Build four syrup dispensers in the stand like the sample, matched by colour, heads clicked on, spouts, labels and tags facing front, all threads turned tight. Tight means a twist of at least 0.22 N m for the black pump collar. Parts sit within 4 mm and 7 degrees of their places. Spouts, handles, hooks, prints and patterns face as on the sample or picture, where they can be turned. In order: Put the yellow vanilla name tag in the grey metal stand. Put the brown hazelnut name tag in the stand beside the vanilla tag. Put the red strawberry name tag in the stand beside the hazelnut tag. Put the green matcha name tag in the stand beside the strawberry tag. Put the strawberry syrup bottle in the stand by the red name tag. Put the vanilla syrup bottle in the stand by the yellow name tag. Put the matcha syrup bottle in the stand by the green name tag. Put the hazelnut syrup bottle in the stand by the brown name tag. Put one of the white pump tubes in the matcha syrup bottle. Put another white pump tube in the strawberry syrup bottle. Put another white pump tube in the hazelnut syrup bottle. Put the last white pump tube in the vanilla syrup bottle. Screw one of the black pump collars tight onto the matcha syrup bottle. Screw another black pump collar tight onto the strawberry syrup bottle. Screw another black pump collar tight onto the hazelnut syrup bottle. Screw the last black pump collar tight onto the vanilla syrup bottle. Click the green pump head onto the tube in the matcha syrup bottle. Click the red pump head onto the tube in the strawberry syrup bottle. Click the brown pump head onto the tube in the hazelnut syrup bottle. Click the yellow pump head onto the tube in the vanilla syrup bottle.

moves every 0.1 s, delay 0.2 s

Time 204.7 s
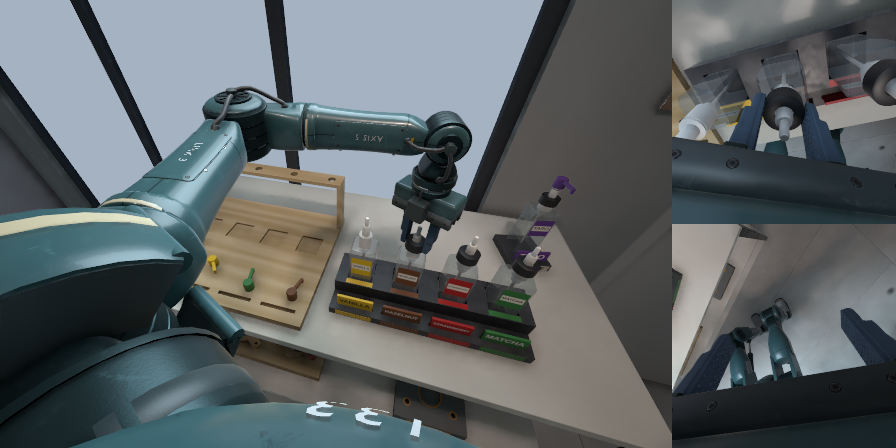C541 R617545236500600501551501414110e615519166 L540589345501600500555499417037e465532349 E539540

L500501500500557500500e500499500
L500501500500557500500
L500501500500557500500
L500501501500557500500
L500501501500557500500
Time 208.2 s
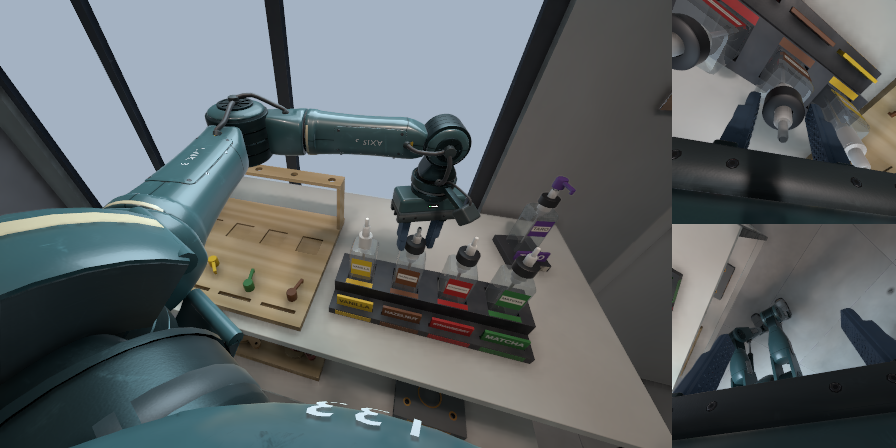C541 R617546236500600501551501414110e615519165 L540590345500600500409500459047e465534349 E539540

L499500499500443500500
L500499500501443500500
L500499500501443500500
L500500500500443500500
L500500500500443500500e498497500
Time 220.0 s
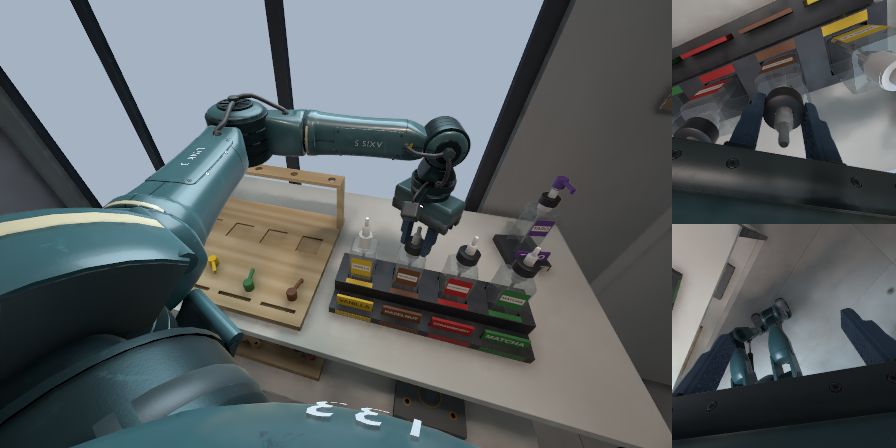C541 R617545236500600501551501414110e615518166 L540591345501600500436500577038e465534349 E539540

hold
hold
hold
L500487500
L499473500
L499461501500499500500
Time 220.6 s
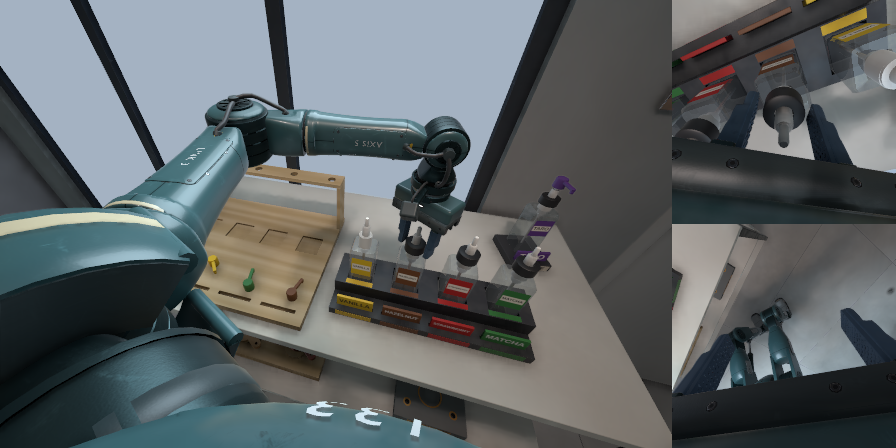C541 R617545236500600501551501414110e615519165 L540589344501600500437500578050e465533349 E539540

L497455501500497500500
L486457504500491500500
L472466507500482500500
L459482511500471500500
L450497514500462501500
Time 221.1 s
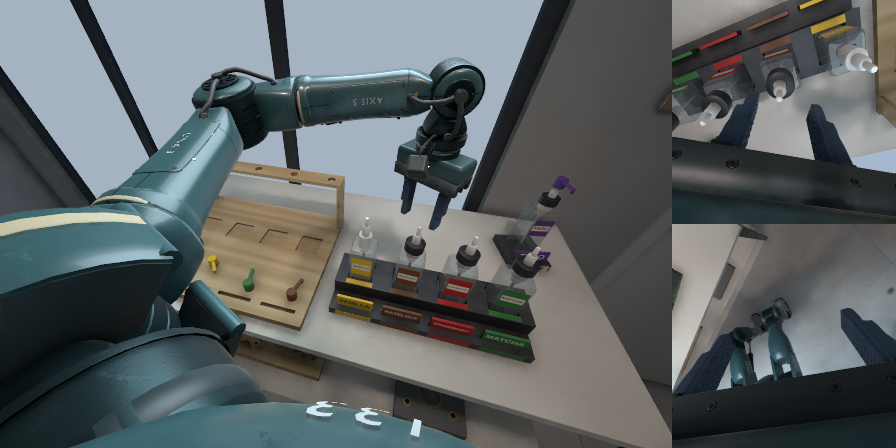C541 R617545236500600501551501414110e615519166 L536569346501600500429500571050e459525349 E539540

L446508515500458501500e449505493
L446514514500457500507e447508489
L446517514500456500500e449510485
L446519514499456500500e452513482
L447520514499457500500e455513479
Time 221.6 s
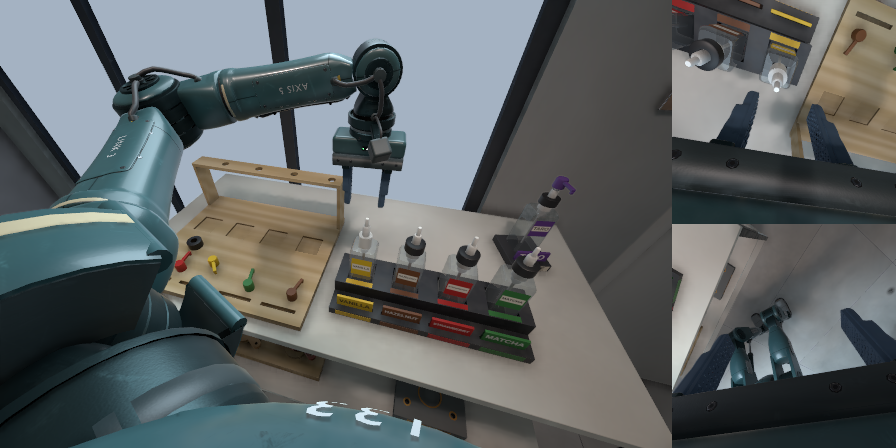C541 R617545236500600501551501414110e616519166 L508571353501600501400501504057e431528344 E539540

L447520514500457501500
L447519514500456501500
L447519514500456500500
L447520515500456500500
L448520514500457501500
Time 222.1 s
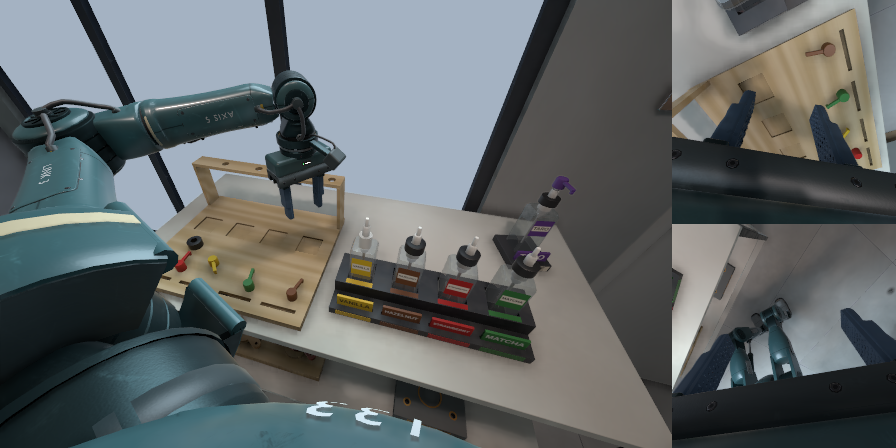C541 R617545236500600501551501414110e615519165 L475582362501600500437500422057e408535330 E539540

L447519514500457501500
L447519514501457500500
L447519515501456500500e484506476
L447519515500456500500e488507479
L448520514500457500500
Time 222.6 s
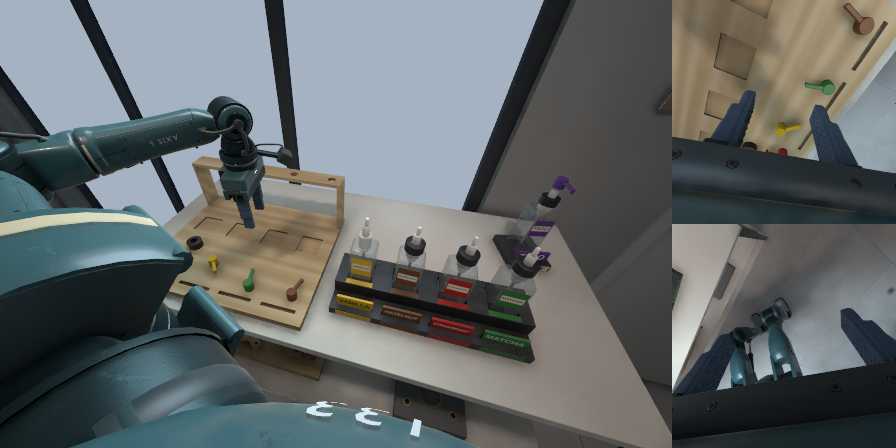C541 R617545236500600501551501414110e615519166 L449592369500600500507500400057e395538315 E539540

L448520514500457501500
L447522513500457501500
L448523514500458500500
L451526514500463500500e500502498
L455529512501471501500e502504503
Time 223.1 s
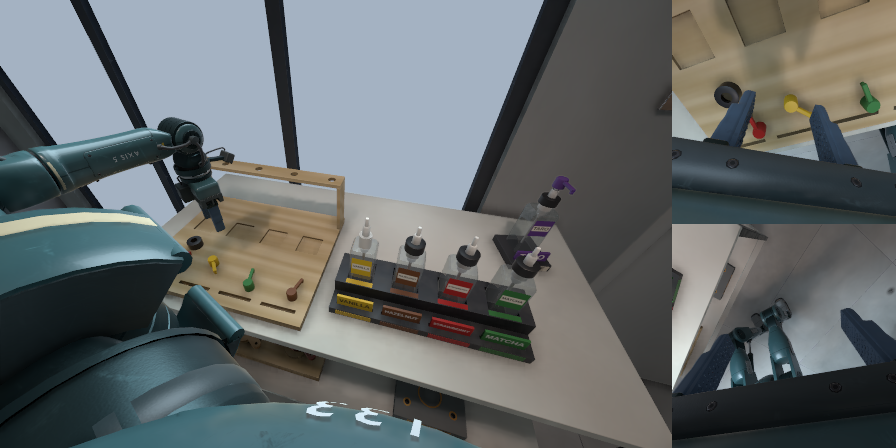C541 R617545236500600501551501414110e615519166 L417605378501600500583499445057e391539308 E539540

L470527508501483501500
L486522505501493500500
L495513502
hold
hold
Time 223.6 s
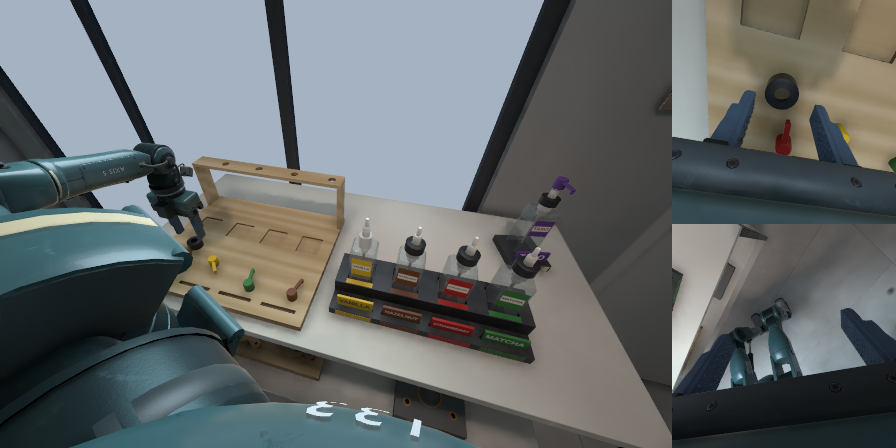C541 R617546236500600501551501414110e615519165 L402618382500600500596500472057e392540311 E539540

hold
hold
hold
L501509500
L501518500499500500500
L501519501
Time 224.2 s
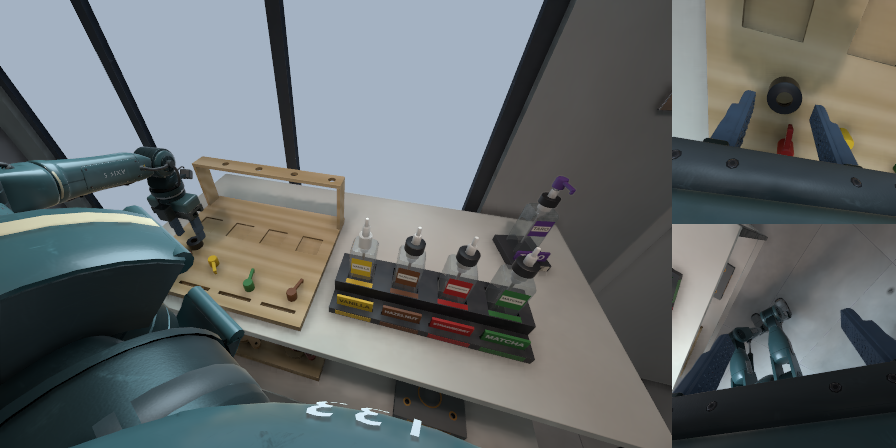C541 R617546236500600501551501414110e615519166 L403620382500600501596500472057e393540311 E539540

L500515500
L500508500
hold
hold
L500500500500500500460
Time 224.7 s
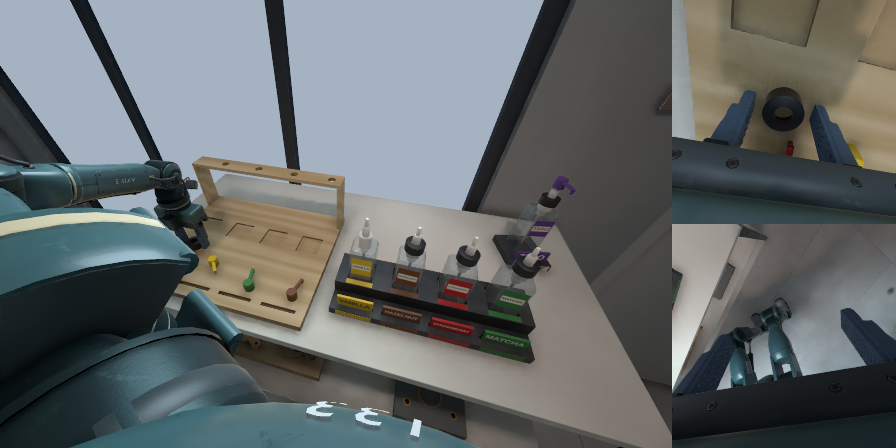C541 R617546236500600501551501414110e615519165 L403626382500600500596500472057e394539314 E539540

L500500500500500500460
L500500500500500500460
L500500500500500500460
L500500500500500500461
hold
hold
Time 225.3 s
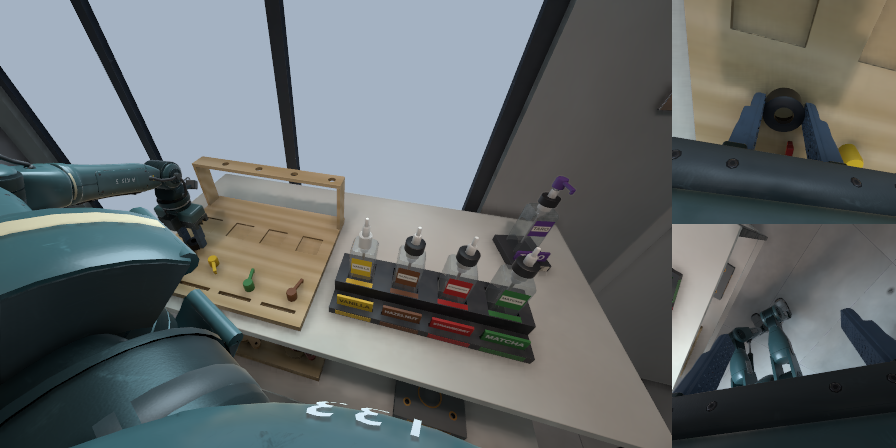C541 R617546236500600501551501414110e615519165 L403626382500600500596500472038e394539314 E539540

hold
L504488499
L511476497500498500500
L525470493500492500500
L539468490500486500500e495501492
L549469487500481501500e497502495
L553471486500477500500e501501502
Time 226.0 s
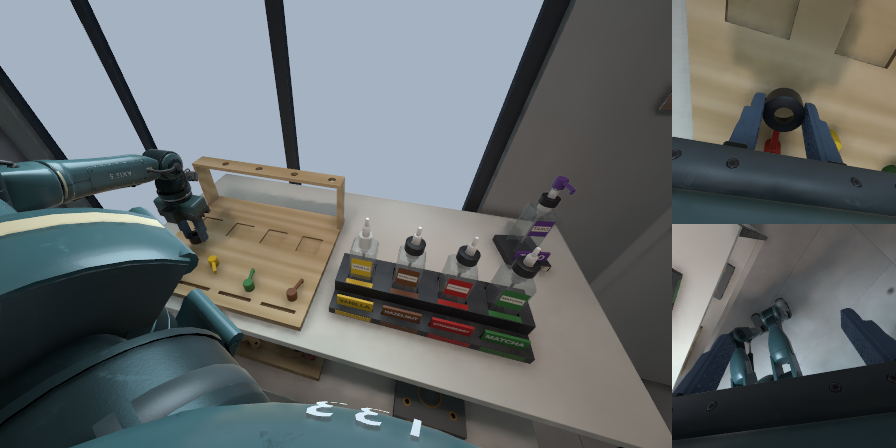C541 R617545236500600501551501414110e616519166 L411615380500600500598500480038e392539310 E539540

L555473485499476499500e504500507
L556475485499476499500
L556475485499476500500
L556475485500476500500
L556475485500476500500
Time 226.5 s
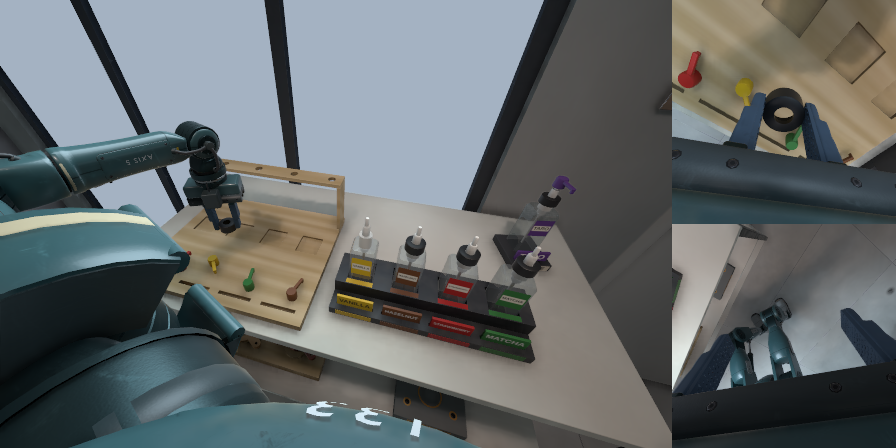C541 R617545236500600501551501414110e616518166 L441599372500600500597500522038e394539314 E539540

L556476485499476499500
L556476486500475499500
L556475485500475500500
L557475485500476500500e536487530
L556476485499476500500
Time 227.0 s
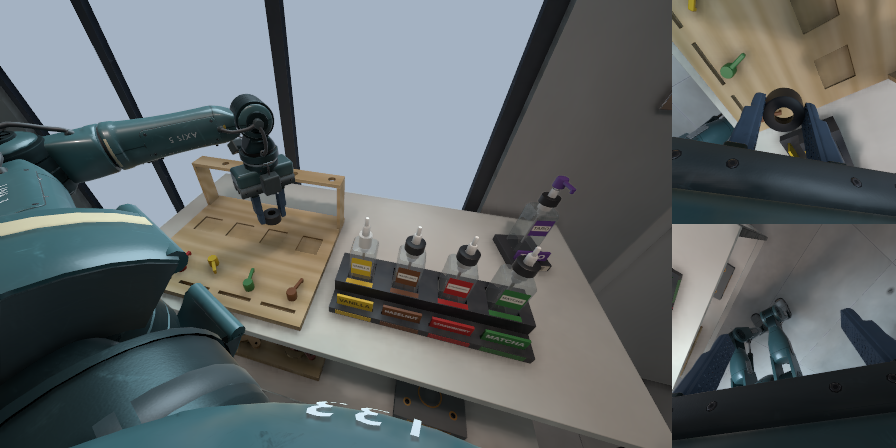C541 R617545236500600501551501414110e616518166 L472586364500600501577499563038e407535329 E539540

L556476485499476499500
L556479485500476499500
L555482486500479500500
L551489487500483500500
L536501491500490499500
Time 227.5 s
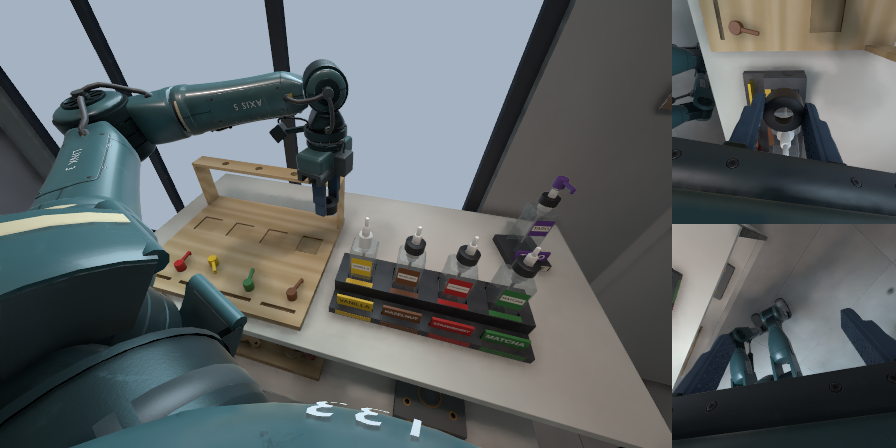C541 R617545236500600501551501414110e615518166 L506572354500600500540500592038e432527344 E539540

L519510495500496499500
L507509498
hold
hold
hold
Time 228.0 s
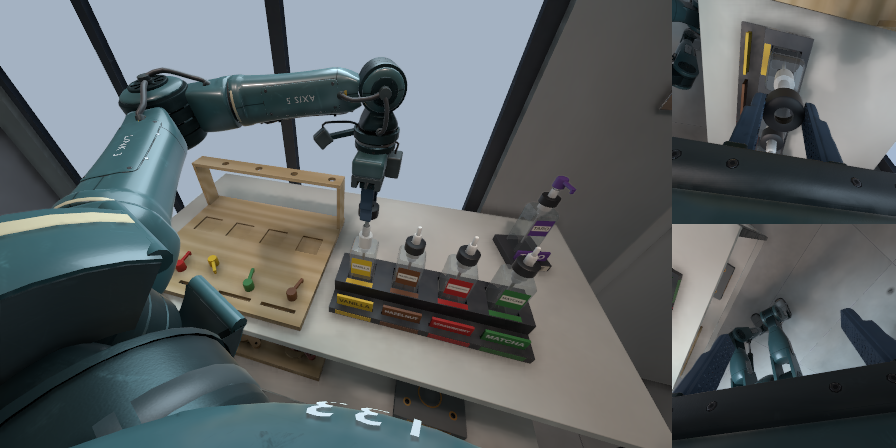C541 R617545236500600501551501414110e616518165 L516574351500600500531500595038e441527347 E539540

L499513500
L499526500e497505500
L500528501
L500523501
L500520500
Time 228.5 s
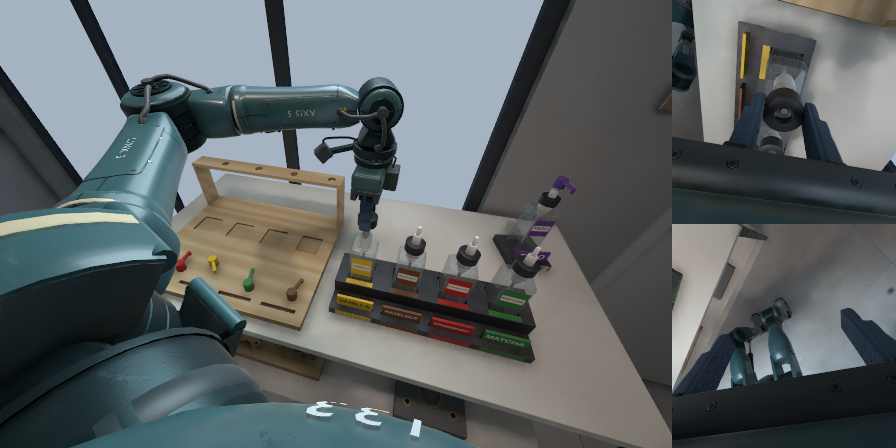C541 R617545236500600501551501414110e616519165 L516583351500600500531500595038e441529347 E539540

L500516500500501500500
L500509500500509500500
L500503500500520500500
L500502500500534500500
L500502500500545500500
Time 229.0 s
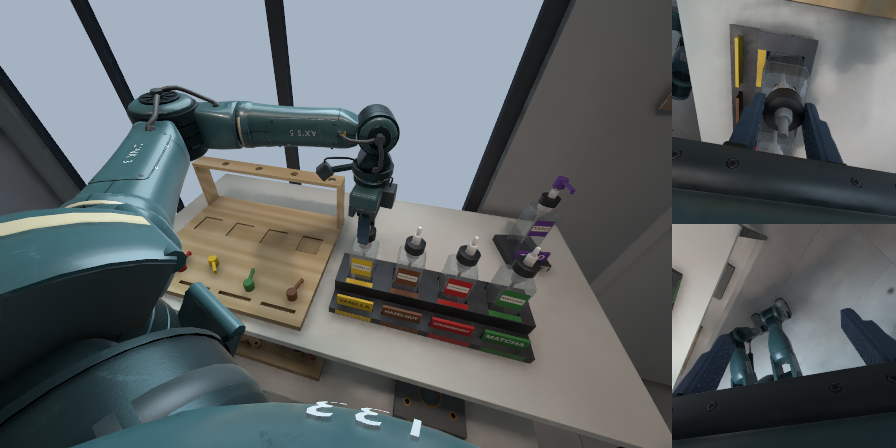C541 R617545236500600501551501414110e616519166 L516589352501600500551499586038e441531347 E539540

L500502500500551500500
L500502500500555500500e501499500
L500502500500556500500
L500502500500556500500
L499502500500556500500
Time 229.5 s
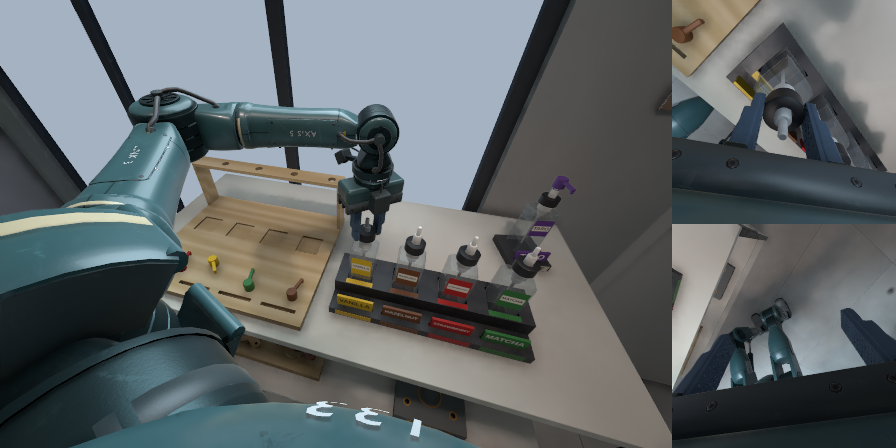C541 R617545236500600501551501414110e616519166 L516589352501600500599499516038e441532347 E539540

L499502500500557500500
L500502499500556501500e500498500
L500502500500556501500
L499502500500556500500
L499502500500556500500
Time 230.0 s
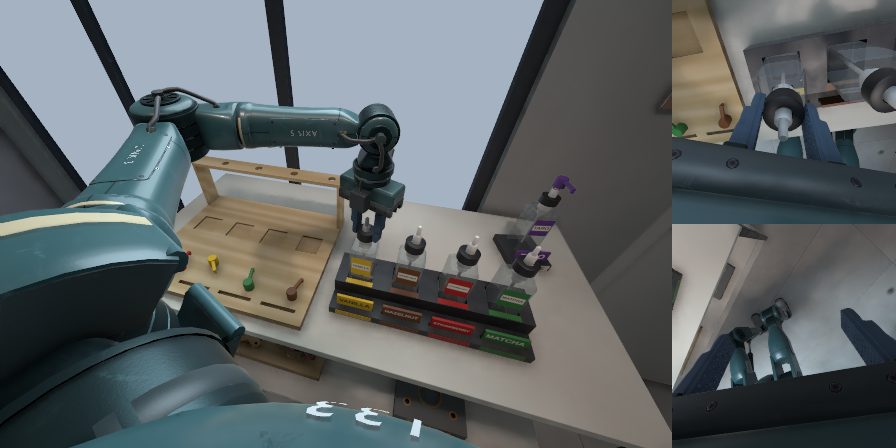C541 R617545236500600501551501414110e615518166 L517588352500600500554499416038e441531347 E539540

L499502500500556500500
L500502500500556500500e500498500
L499502500500556500500
L499502500500556500500
L499502500500556500500
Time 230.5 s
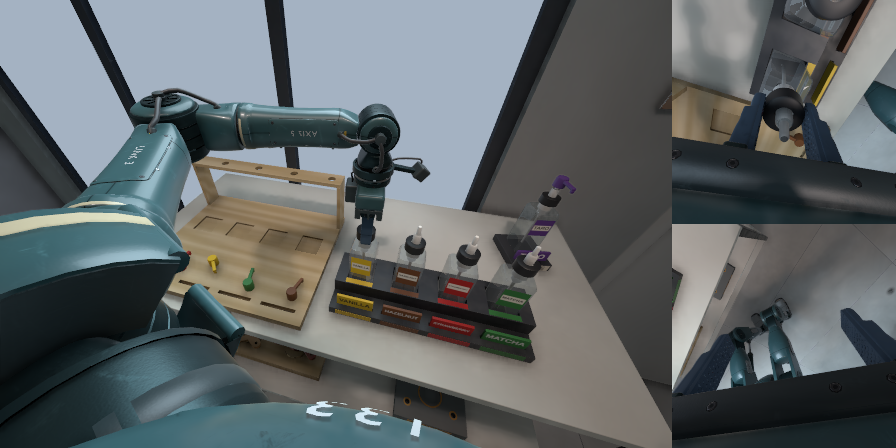C541 R617545236500600501551501414110e615518166 L516589351500600500463500407038e441532347 E539540

L500502500500556500500
L500502500500556500500
L499502500500556500500e501500500
L499502500500557500500
L499502500500556500500
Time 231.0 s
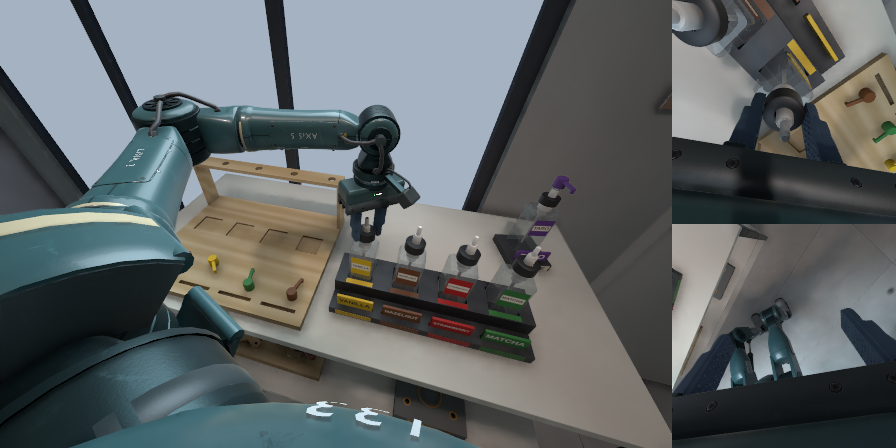C541 R617545236500600501551501414110e615519166 L516589351500600500401500486038e441533347 E539540

L500502501500556500500
L500501501500556500500e501500500
L500501501500553500500
L500501500500547500500
L500501500500536500500
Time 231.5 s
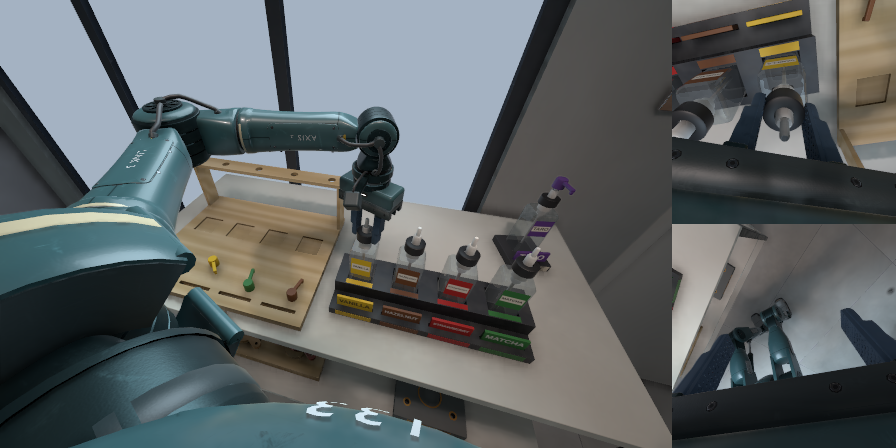C541 R617546236500600501551501414110e616519166 L516590351501600500437500578038e441534347 E539540

L500501500500524500500
L500501500500513500500
hold
hold
L500501500500500500510
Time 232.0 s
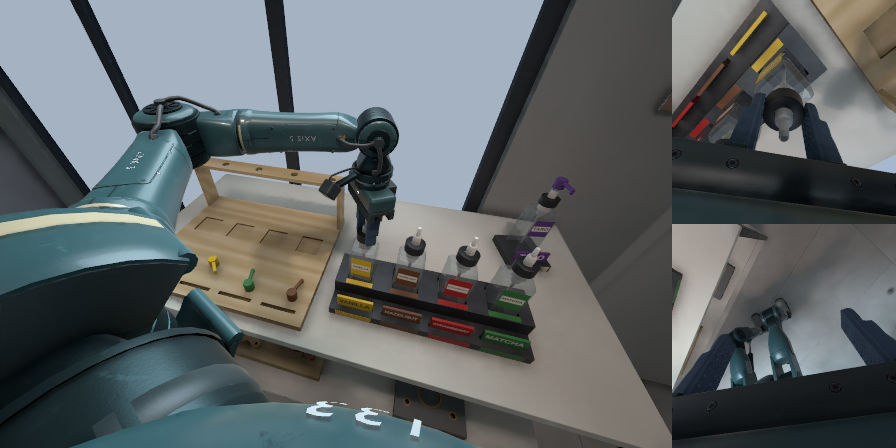C541 R617546236500600501551501414110e616519166 L516590351501600500473500596038e441535347 E539540

hold
hold
hold
L500500500500498500500
L500500500500489500500e502497500
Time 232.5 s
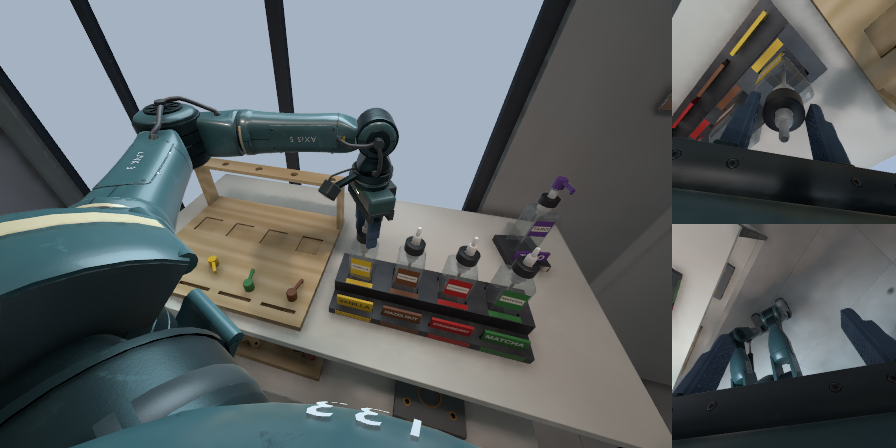C541 R617546236500600501551501414110e615519165 L516590351501600500473500596048e441535347 E539540

L500500500500479500500
L500499500500465500500
L500500500500453500500
L500500500500447500500e501498500
L500500500500444500500
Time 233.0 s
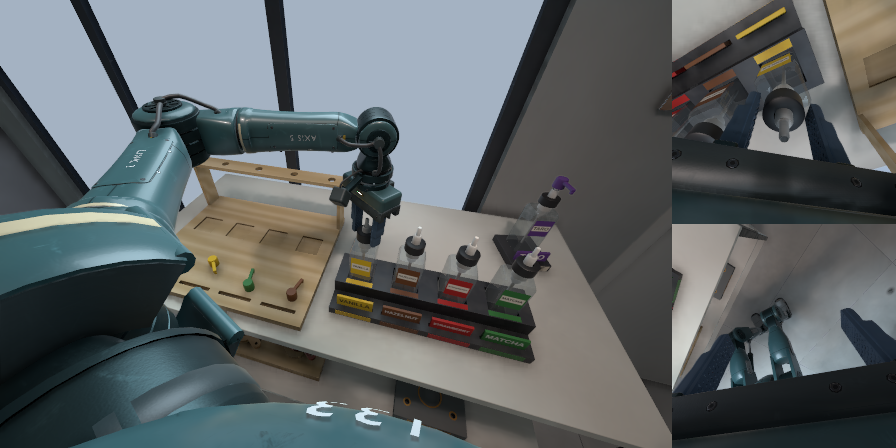C541 R617545236500600501551501414110e616519166 L516590351500600501429500570048e441534347 E539540

L500500500500443500500
L500500500500443500500
L500500500500443500500e501497500
L500500500500443500500
L500499500500442499500
